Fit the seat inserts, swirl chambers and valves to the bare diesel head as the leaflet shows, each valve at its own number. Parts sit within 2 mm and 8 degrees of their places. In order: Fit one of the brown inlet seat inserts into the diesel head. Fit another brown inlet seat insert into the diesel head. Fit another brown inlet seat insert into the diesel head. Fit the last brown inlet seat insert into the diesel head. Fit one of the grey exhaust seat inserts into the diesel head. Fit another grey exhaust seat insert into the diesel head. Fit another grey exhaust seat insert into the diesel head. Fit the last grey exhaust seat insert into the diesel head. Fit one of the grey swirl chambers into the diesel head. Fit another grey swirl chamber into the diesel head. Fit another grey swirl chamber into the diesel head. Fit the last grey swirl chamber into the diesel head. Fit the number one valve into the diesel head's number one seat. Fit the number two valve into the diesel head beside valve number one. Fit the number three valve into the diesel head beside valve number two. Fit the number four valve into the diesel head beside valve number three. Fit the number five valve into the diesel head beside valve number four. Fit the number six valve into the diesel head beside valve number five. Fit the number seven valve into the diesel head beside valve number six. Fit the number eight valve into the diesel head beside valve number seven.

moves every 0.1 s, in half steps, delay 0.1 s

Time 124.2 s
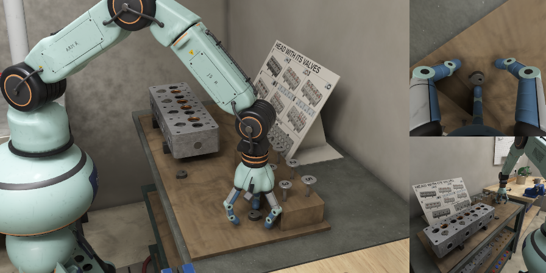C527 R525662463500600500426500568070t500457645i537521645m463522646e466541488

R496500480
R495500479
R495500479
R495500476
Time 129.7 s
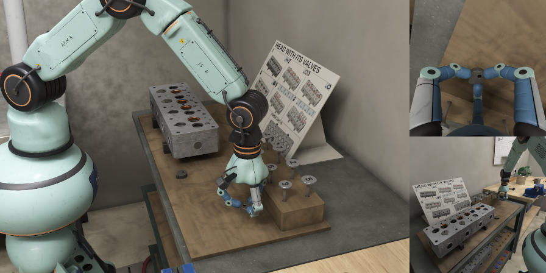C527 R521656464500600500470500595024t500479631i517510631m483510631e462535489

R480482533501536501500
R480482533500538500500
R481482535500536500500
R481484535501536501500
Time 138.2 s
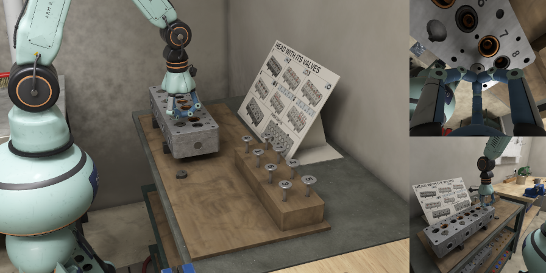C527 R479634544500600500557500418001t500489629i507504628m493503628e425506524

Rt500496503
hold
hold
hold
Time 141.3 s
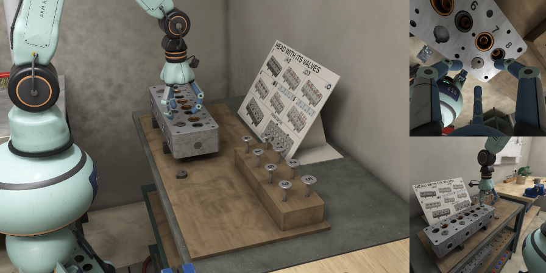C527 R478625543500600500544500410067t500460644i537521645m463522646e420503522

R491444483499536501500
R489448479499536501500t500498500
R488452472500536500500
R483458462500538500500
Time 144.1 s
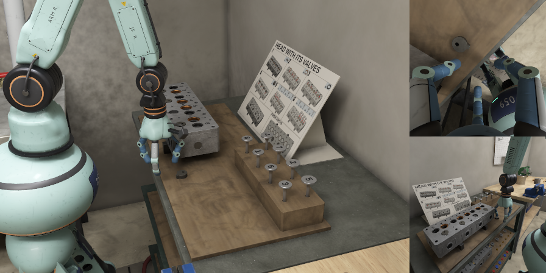C527 R465655516500600500411500455070t500457645i537521645m463522646e436510516

hold
R499512499
R497524497
R499528499
R500526500
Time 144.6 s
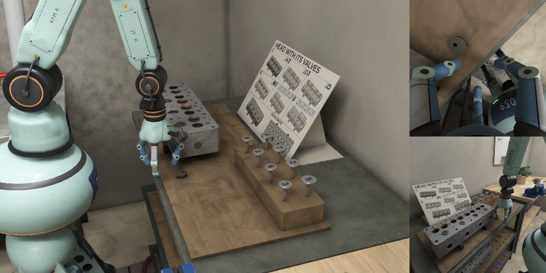C527 R464658516500600500411500455070t500457645i537521645m463522646e439512516

R500520500
R501514499
R507506496
R512502492
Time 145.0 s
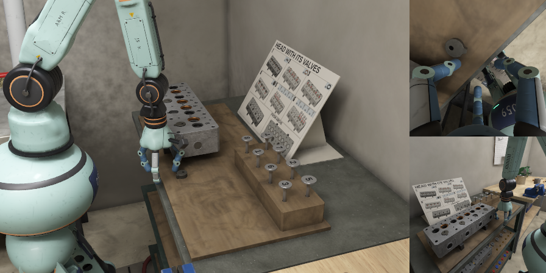C527 R465663515500600500411500455070t500457645i537521645m463522646e444515516

R518500489
R521500487
R519500488
R515500492
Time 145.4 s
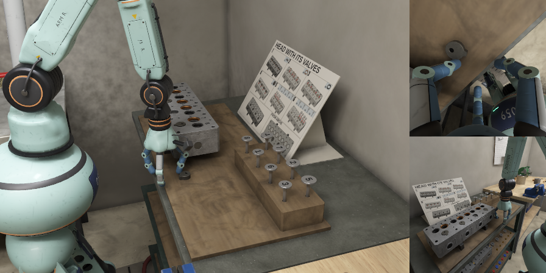C527 R468663513500600500411500455069t500457645i537521645m463522646e445516515

R507500496
hold
hold
R500488500
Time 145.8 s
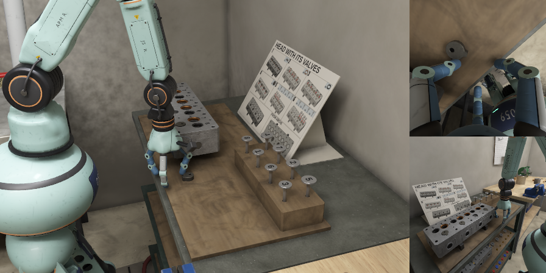C527 R470663512500600500411500455069t500457645i537521645m463522646e446516514

R501476499500498500500
R511464494500488500500
R527460489500478500500t500504496i495497493m505497493
R546464480500470500500t500509492i490494487m510494487
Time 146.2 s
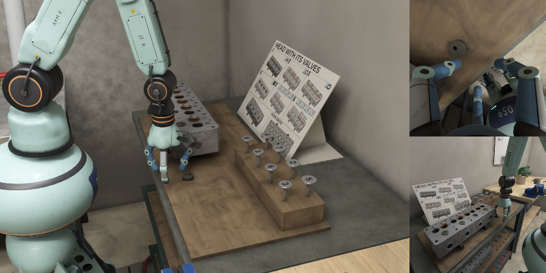C527 R471658511500600500413500451070t500457645i537521645m463522646e442513514

R556476475500462500500t500512488i492495490m508495490
R538488483500450500500t500512495i493496498m507496498
R514496494500436500500t500498501i499499498m502499498
R501500499500422500500t500497500m501499497
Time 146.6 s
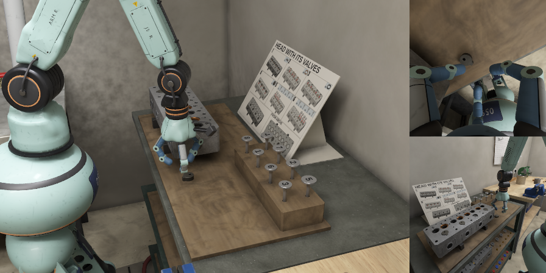C527 R480652507500600500431500427046t500469635i527515635m472516635e440512511

R500500500500408500500t500497497
R500500500500404500500t500504496i498499498m502499498
R500500500500404500500t500503497i500500499m500501500
R500500500501404499500
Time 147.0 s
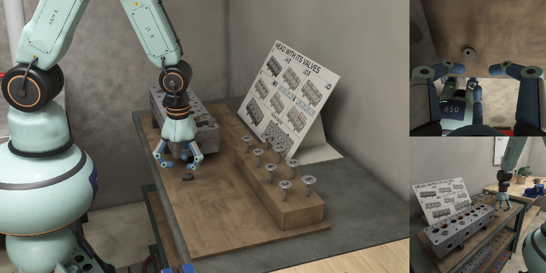C527 R481652507500600500491500400045t500468634i526515633m474515632e440512511

R500500500501404499500i501501500m499501500
R500500500500402500500
R500500500500402500500
R500500500501404501500
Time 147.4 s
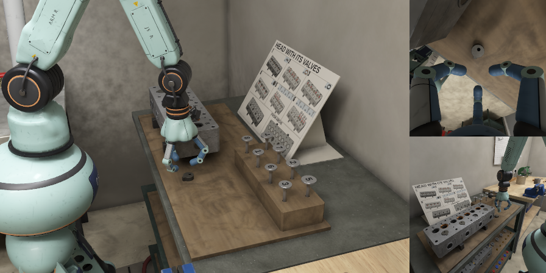C527 R481652507500600500561500421044t500470633i526515632m474515632e440512511

R500500500501404501500
R500500500500402500500
R500500500501404499500
R500500500501402499500
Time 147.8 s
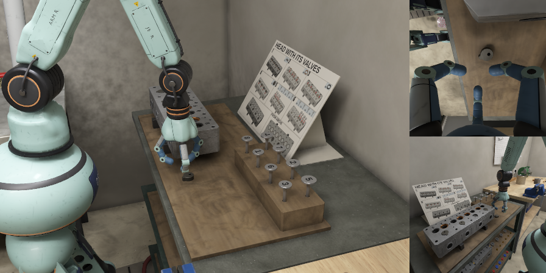C527 R481652507500600500598500482045t500470633i526515632m474516632e440512511

R500500500500402500500
R500500500500402500500
R500500500500402500500
R500500500500404500500
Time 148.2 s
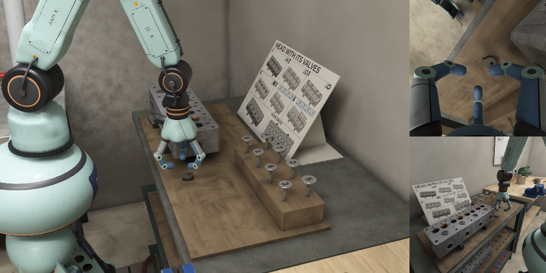C527 R481652507500600500584500554045t500470633i526515632m474516632e440512511

R500500500500404500500
R500500500500414500500
R502502504500428500500
R508506515500444500500
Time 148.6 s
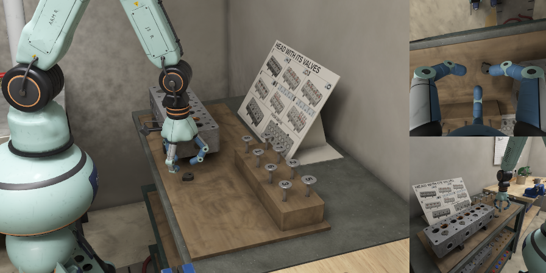C527 R481652507500600500529500596045t500470633i526515632m474516632e440512511

R514512526500458500500
R514518529500468500500
R514522526501474499500
R509520514501486499500
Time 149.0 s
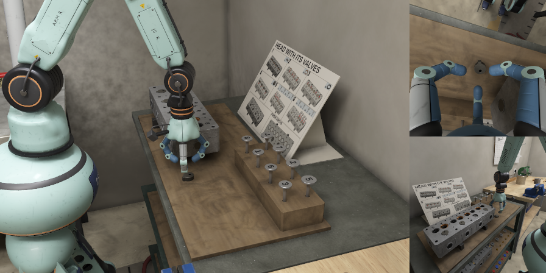C527 R483655512500600500494500600045t500470633i526515632m474516632e443514514

R502518504
R500514500500500500500
R500508500
R500504500
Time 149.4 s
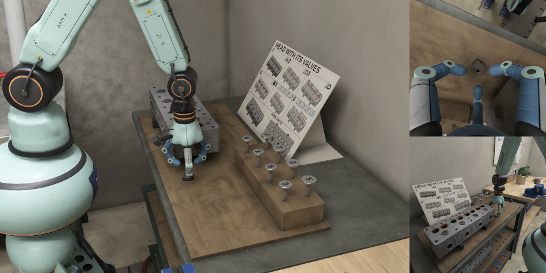C527 R484659513500600500487500599045t500470633i526515632m474516632e447517515

hold
hold
hold
R500510500
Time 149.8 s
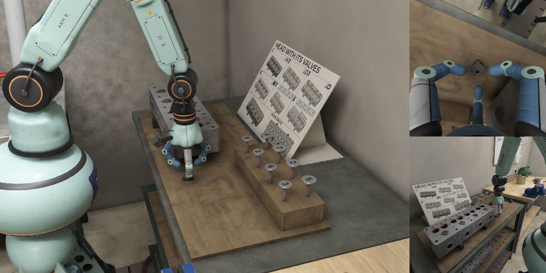C527 R484659513500600500487500599045t500470633i526515632m474516632e448517515

R499522501t500503500i497498500m503498500
R500528500
R500526500t500508500i492495500m508495500
R500520500t500503499i497499499m502498499
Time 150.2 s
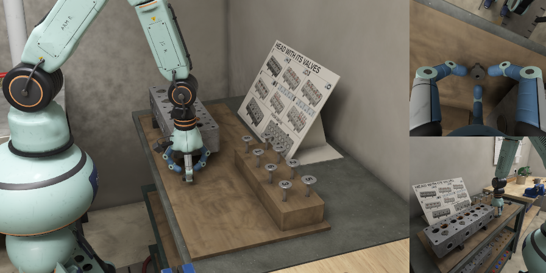C527 R484664513500600500488500599039t500472632i524514632m476514632e451520515

R499512501t500509496i490494494m510494494
Rt500503500i496498500m504498500
R500502500
Rt500501500i496498499m504498499
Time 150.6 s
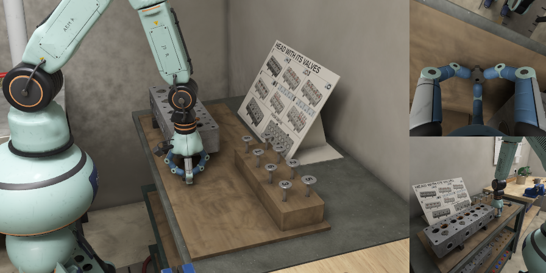C527 R484666514500600500487500599026t500478631i518510631m482510631e453522515

Rt500509494i487492490m514492490
Rt500515489i479488481m521487481
Rt500515490i479488482m521487482
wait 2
R500496500
R500488500
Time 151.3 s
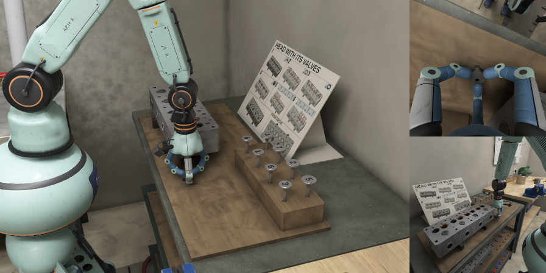C527 R484666514500600500487500599025t500479631i517510631m482510631e453522515

R500474500
R500460500
R500442500
R499428501
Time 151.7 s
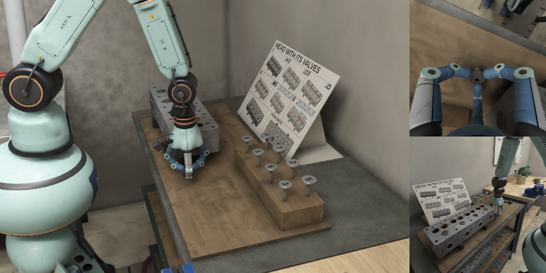C527 R484661514500600500487500599024t500479631i517510631m482510631e449518515

R496418510
R495416523
R490422540
R485430554501502501500
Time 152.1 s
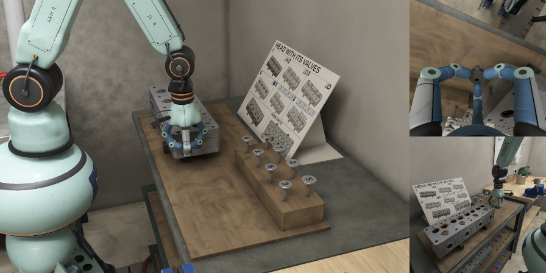C527 R484643516501600500488500599024t500479631i517510631m482510631e434509516

R481442567501514501500
R481456576501528501500
R480466583499534501500
R479474584499534501500
